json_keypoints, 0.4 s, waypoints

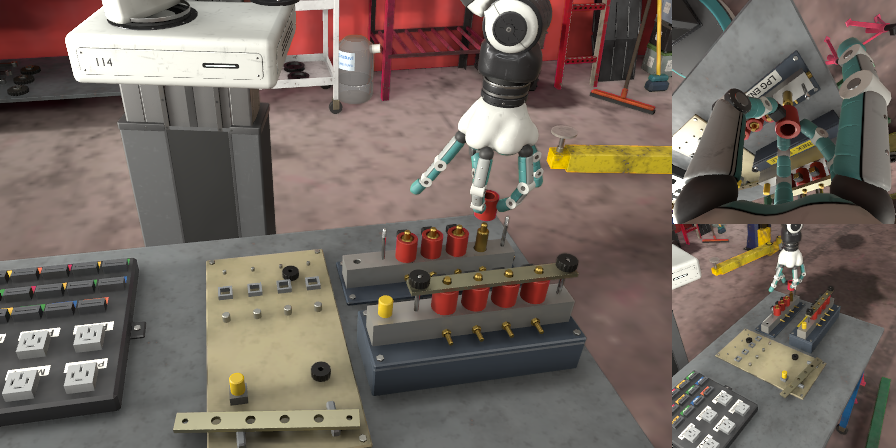R 302 541 995, 0 -1 -100, 98 21 0, 39, tips 0 -27 146, 90 -29 145, 16 22 146, -16 22 146, -95 -31 143. Camera 1068 368 1477, -81 -5 -58, -6 100 1
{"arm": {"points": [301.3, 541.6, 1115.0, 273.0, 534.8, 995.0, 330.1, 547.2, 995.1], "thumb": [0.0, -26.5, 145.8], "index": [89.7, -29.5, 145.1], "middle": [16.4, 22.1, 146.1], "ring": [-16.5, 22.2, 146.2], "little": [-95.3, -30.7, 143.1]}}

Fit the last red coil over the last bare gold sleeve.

{"arm": {"points": [301.8, 542.2, 1105.6, 280.8, 537.7, 985.6, 323.6, 547.0, 985.7], "thumb": [0.0, -19.2, 142.6], "index": [89.6, -29.5, 145.2], "middle": [11.6, 16.2, 143.1], "ring": [-12.0, 16.3, 143.6], "little": [-99.8, -31.9, 140.3]}}
